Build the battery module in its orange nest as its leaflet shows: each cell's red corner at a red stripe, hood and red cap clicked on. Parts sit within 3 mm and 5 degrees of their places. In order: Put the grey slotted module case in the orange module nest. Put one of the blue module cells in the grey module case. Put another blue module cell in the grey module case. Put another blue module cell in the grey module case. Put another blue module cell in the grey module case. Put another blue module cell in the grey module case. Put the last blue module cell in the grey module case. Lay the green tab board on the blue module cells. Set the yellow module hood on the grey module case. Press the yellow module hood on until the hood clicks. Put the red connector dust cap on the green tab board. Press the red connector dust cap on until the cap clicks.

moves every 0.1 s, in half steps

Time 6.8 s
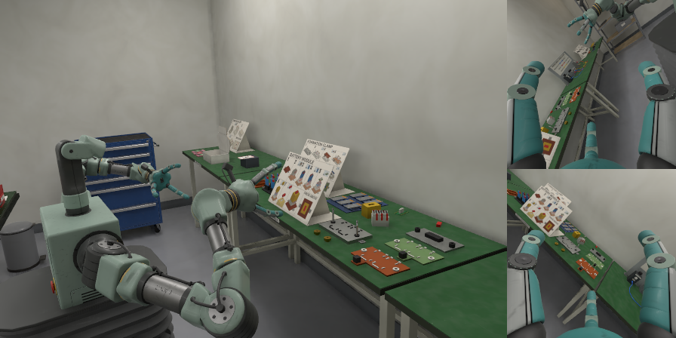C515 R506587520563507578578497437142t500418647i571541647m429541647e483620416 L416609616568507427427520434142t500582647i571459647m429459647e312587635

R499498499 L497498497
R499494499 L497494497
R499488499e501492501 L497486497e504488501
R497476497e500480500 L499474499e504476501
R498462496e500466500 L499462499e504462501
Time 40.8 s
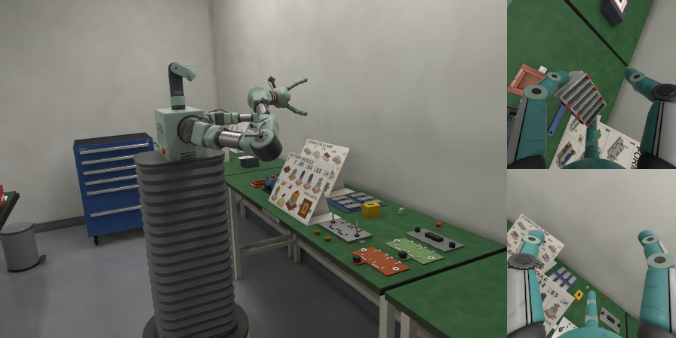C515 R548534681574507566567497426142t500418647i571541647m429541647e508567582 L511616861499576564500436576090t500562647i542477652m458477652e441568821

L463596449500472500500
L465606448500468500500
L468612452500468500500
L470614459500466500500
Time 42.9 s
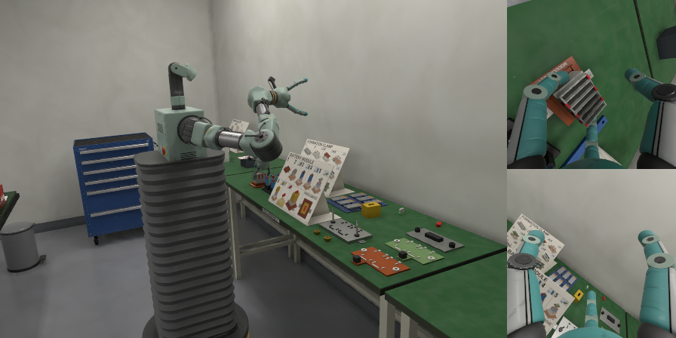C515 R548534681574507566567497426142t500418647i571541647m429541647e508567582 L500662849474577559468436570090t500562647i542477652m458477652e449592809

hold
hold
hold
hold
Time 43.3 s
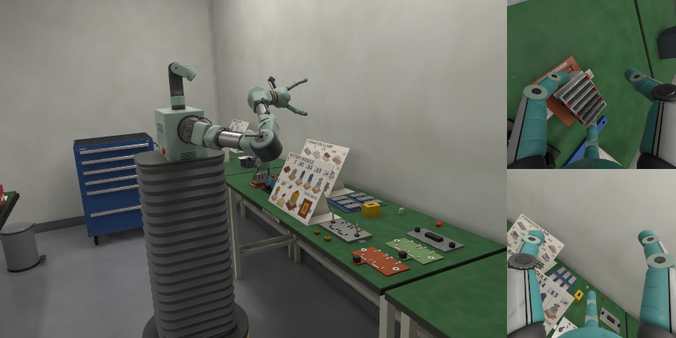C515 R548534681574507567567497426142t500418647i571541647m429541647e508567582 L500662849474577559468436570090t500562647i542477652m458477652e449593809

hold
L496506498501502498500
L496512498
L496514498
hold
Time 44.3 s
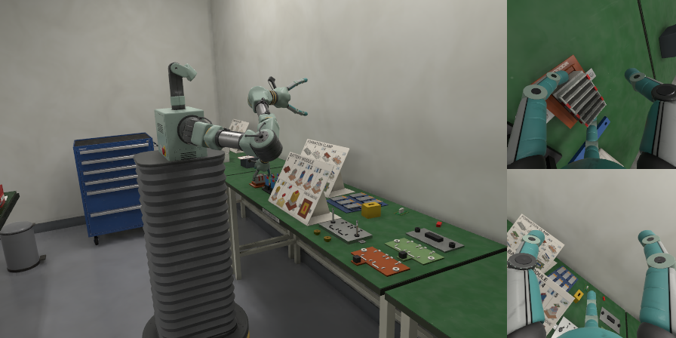C515 R548534681574507567567497426142t500418647i571541647m429541647e508567582 L500665849475577559469436570094t500562647i545476652m455475652e449594808

Li508496499m492496499
Li503497499m497498499
Li502497498m498498498
Li502497498m498497498
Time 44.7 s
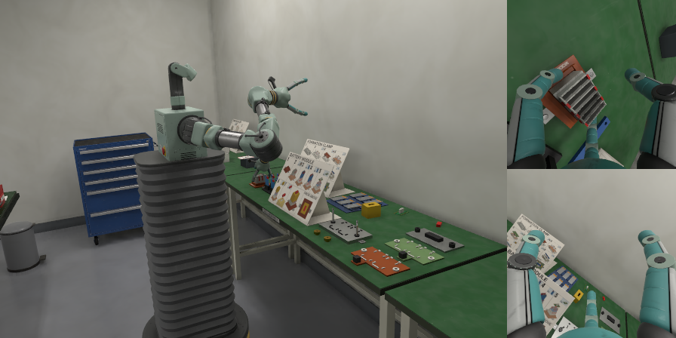C515 R548534681574507566567497426142t500418647i571541647m429541647e508567582 L500665849475577559469436570102t500562647i550472650m450472651e449594809

hold
Lt500499500i503498498m498498498
Lm497498498
Li503498498
Li502499498m497499498
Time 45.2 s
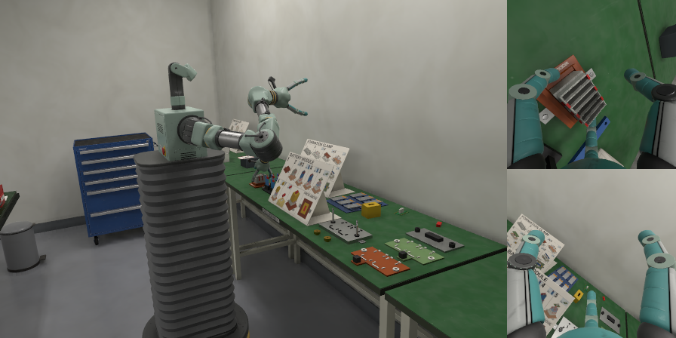C515 R548534681574507566567497426142t500418647i571541647m429541647e508567582 L500665849475577559469436570107t500562647i553470648m447469648e449594809

Li500500499m499500499
Lm500500499
hold
L496486498
L496468498
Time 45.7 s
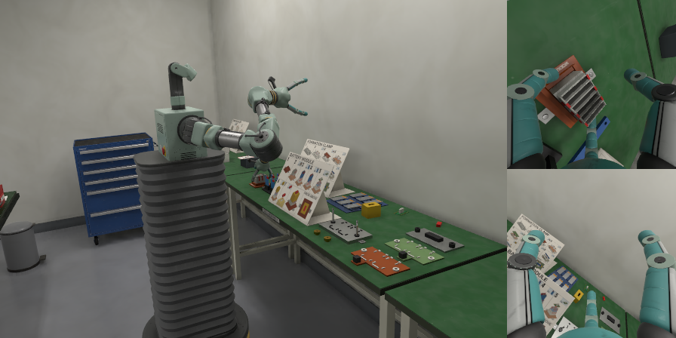C515 R548534681574507567567497426142t500418647i571541647m429541647e508567582 L500664849475577559469436570108t500562647i554469647m446469647e448594809

L499446497498502499500e495468517
L501426494496508500500
L504414484495518502500
L505412474492530503500
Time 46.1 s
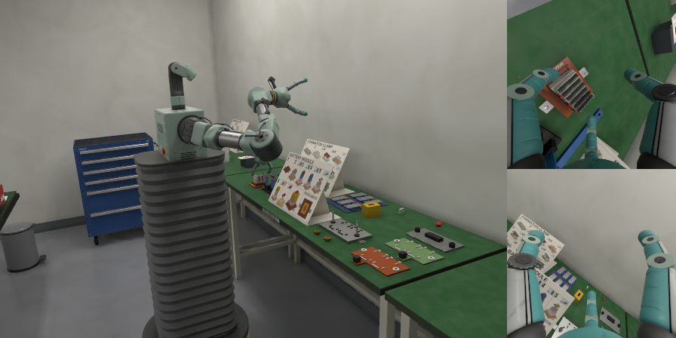C515 R548534681574507567567497426142t500418647i571541647m429541647e508567582 L501653848479578559473437573108t500562647i554469647m446469647e446588813

L509418465490540502500
L507426462488546502500
L506434459488548503500
L505442458488548503500
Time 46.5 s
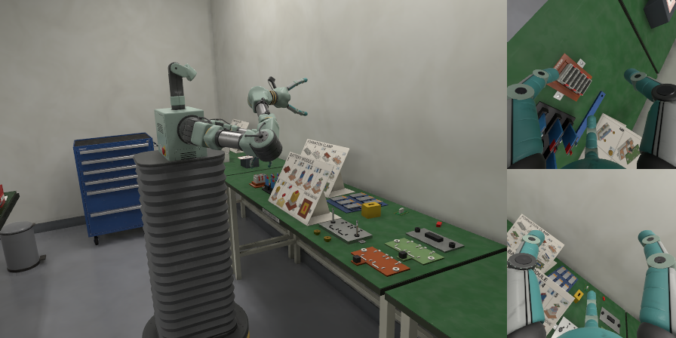C515 R548534681574507567567497426142t500418647i571541647m429541647e508567582 L503642842491581558491441580108t500562647i554469647m446469647e439581819

L505450457490548504500
L503456456490548502500
L502464453490548502500
L501470452491548501500
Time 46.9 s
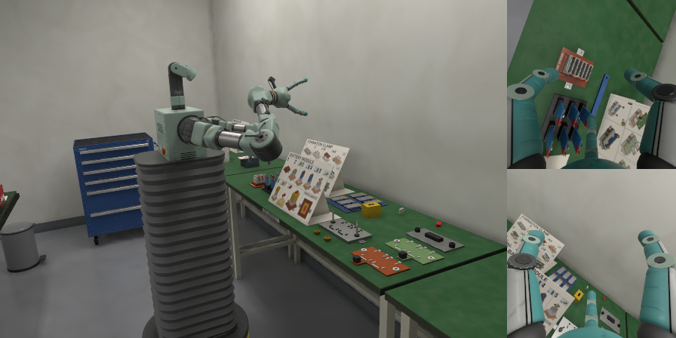C515 R548534681574507567567497426142t500418647i571541647m429541647e508567582 L504634834507584553518446583108t500562647i554469647m446469647e434578823

L499478452491548501500
L498484449494548499500
L498494447494548499500
L500500444494548498500
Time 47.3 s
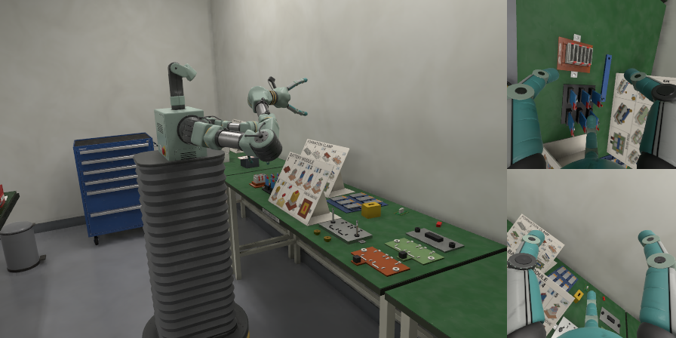C515 R548534681574507567567497426142t500418647i571541647m429541647e508567582 L505632827519586547537449578108t500562647i554469647m446469647e428577825

L499506441497550497500
L500512439498550495500
L499518435501550494500
L504524430501548492500
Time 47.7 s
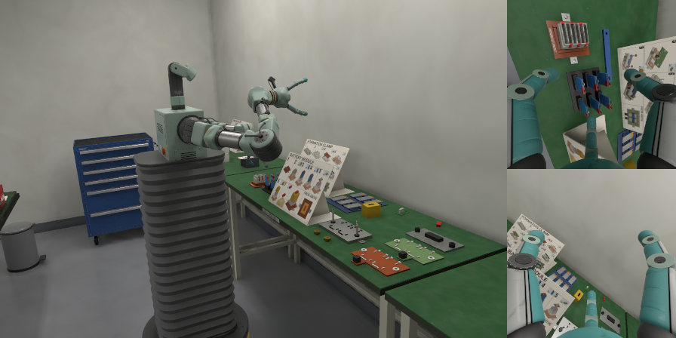C515 R548534681574507567567497426142t500418647i571541647m429541647e508567582 L506634817533586539557449565108t500562647i554469647m446469647e424580827

L506528424504548491500
L513532419505548487500
L515534417508544486500
L520532417508540486500
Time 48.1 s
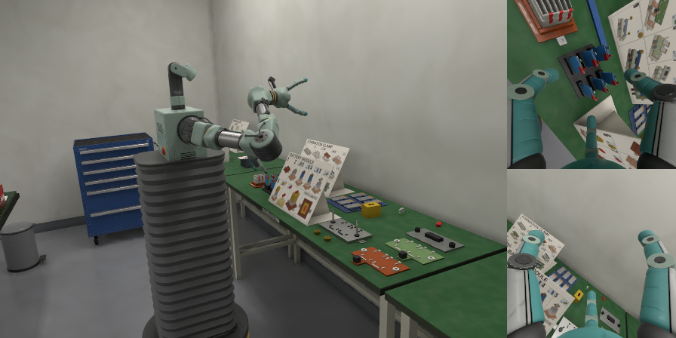C515 R548534681574507567567497426142t500418647i571541647m429541647e508567582 L509640802549582530569443544108t500562647i554469647m446469647e422585826

L520526428508532486500
L518518442507524488500
L512512462506516492500
L507506479
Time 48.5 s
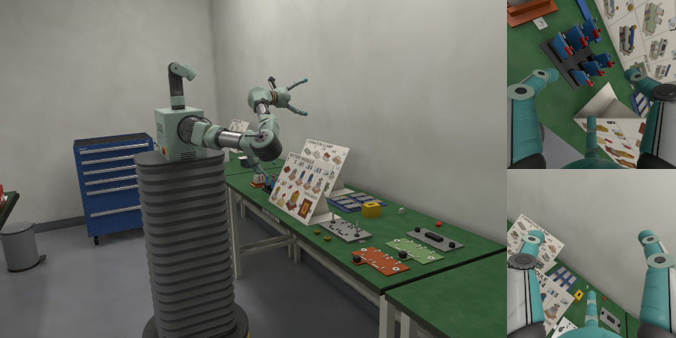C515 R548534681574507566567497426142t500418647i571541647m429541647e508567582 L512644793558578526571437532108t500562647i554469647m446469647e424591823

hold
L499498497
hold
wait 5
L506508507t500492500i493504500m507504500
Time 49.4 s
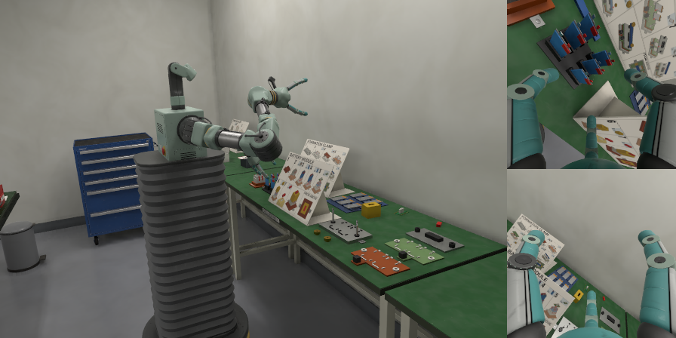C515 R548534681574507566567497426142t500418647i571541647m429541647e508567582 L512644792558577525571437531107t500561647i553469647m446469647e424591823

L512516512500502500500t500488500i490505500m510506500
L511516511i490505500m510506500
Lt500494500i490506500m510506500
Lt500497500i490506500m510506500
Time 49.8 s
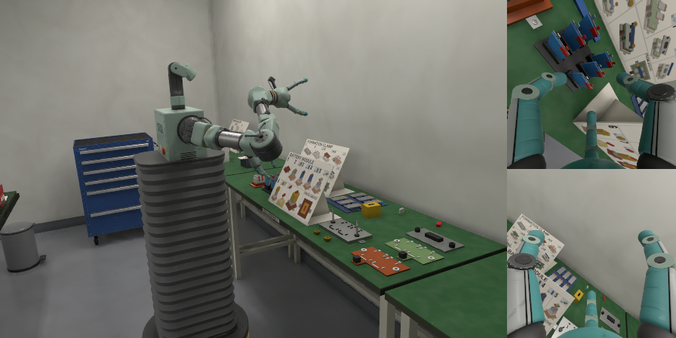C515 R548534681574507566567497426142t500418647i571541647m429541647e508567582 L514647794558577525571437530081t500550647i541476647m458476647e425592822

Lt500496500i495503500m509505500
Lt500492500i495503500m505503500
Lt500498500i497502499m503501499
Lt500495499i491505498m507504498
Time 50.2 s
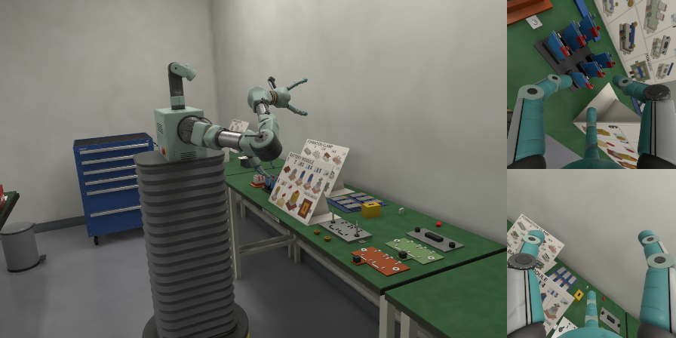C515 R548534681574507567567497426142t500418647i571541647m429541647e508567582 L514647794558577525571437530067t500544647i535480646m466480646e424592822

L500500500t500499500i499500500m501500500
L509514508t500495500i497502500m504502500
L521528513502502501500t500498501i503499501m497499501
L529540519t500498500
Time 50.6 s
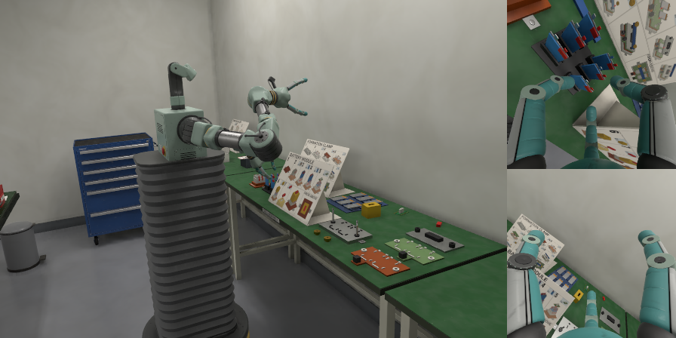C515 R548534681574507566567497426142t500418647i571541647m429541647e508567582 L516650795558577525571437530061t500540647i533481646m468481646e425593822

L532542518i502499500
L527538514m499499500
L520528509
L513516505
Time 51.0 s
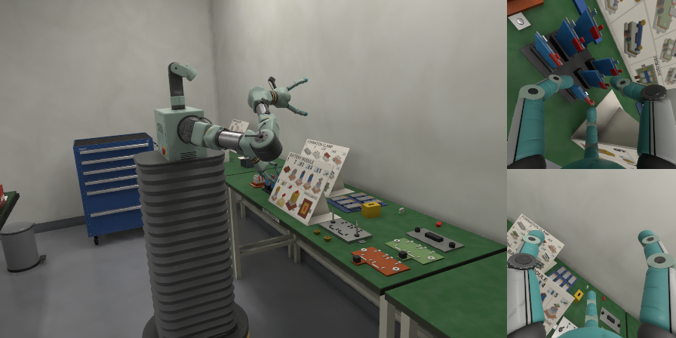C515 R548534681574507566567497426142t500418647i571541647m429541647e508567582 L521656798558578525572437529063t500540646i534481646m466480647e428596820

hold
hold
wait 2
Li497501501m502501501
hold
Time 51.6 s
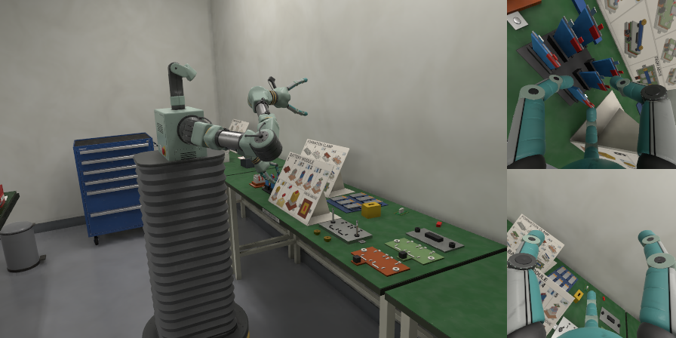C515 R548534681574507566567497426142t500418647i571541647m429541647e508567582 L522657798558577525572437529062t500540646i533481647m467481647e428596819

hold
Li498501501m502501501
Li498502501m502501501
Li498502501m502501501
Li498501501m502501501
Li497501501m502501501
Lm502502501
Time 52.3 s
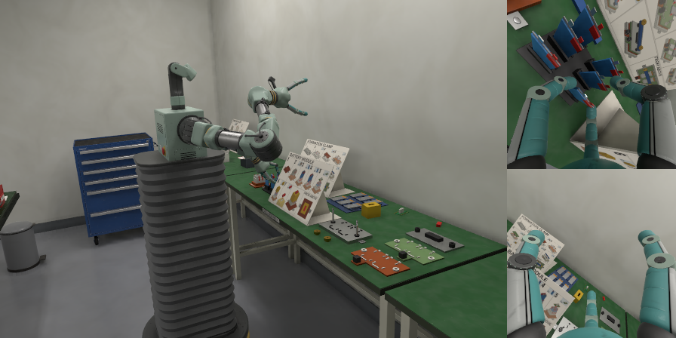C515 R548534681574507566567497426142t500418647i571541647m429541647e508567582 L522657798558577525572437529057t500540646i529483649m470482649e428596819

Li498501501m502502501
Li498502501m502501501
Li498502501m503501501
Li497501501
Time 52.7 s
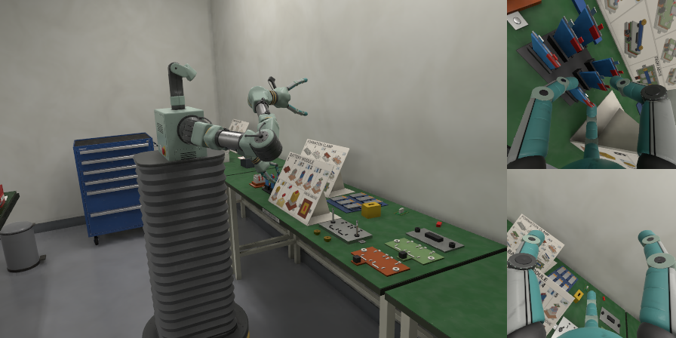C515 R548534681574507566567497426142t500418647i571541647m429541647e508567582 L522656798558577525572437529054t500540646i528484650m471484650e428596819

hold
L497488501i497500501m503501501
L497472501
L498450499i496500500m503500500
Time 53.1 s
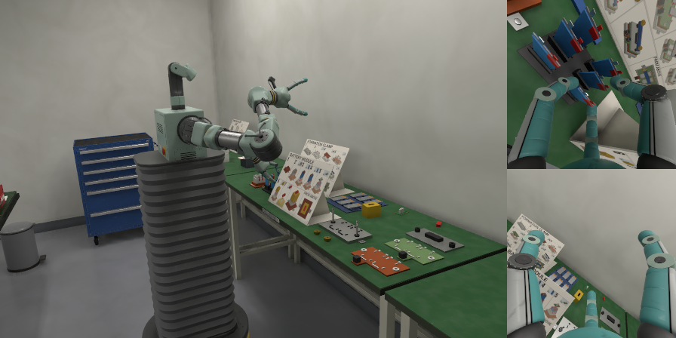C515 R548534681574507566567497426142t500418647i571541647m429541647e508567582 L521655798558577525572437529053t500540646i527484652m472484652e428596819

L498432499i495501499
L487420499
L465414500498502499500
L438414508498504499500
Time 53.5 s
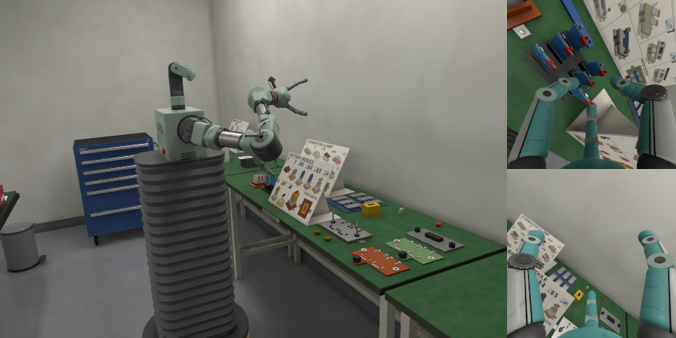C515 R548534681574507567567497426142t500418647i571541647m429541647e508567582 L520644798558577525572437529053t500540646i526484652m472484652e427590822

L414422524498506499500
L404436548498506499500
L407450576498506499500
L423466600
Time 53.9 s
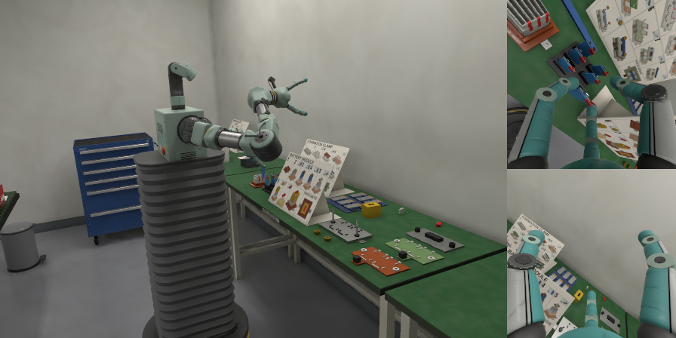C515 R547534681574507567567497426142t500418647i571541647m429541647e508567582 L506633804560577522572436528053t500540646i526484652m472484652e412581829

L441480618
L461490629
L477496636
L490496632500498500500
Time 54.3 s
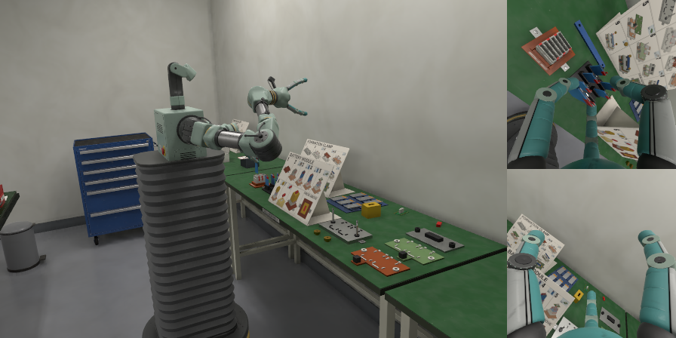C515 R547534681574507567567497426142t500418647i571541647m429541647e508567582 L498631824560578521573437527053t500540646i526484652m472484652e396575832

L499496621500494500500
L502494598501494498500
L503494575501494498500
L502494551
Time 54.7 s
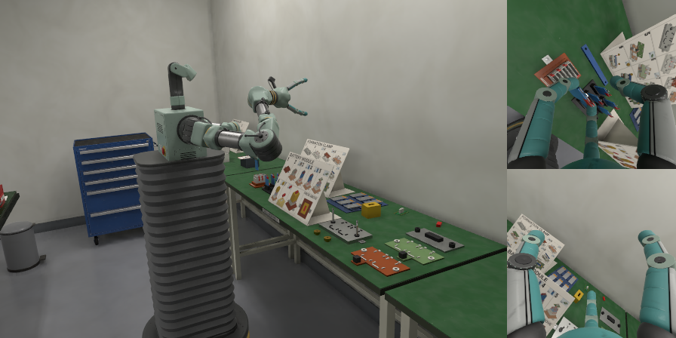C515 R548534681574507567567497426142t500418647i571541647m429541647e508567582 L499631842559577523572437529053t500540646i526484652m472484652e394573832

hold
hold
hold
hold
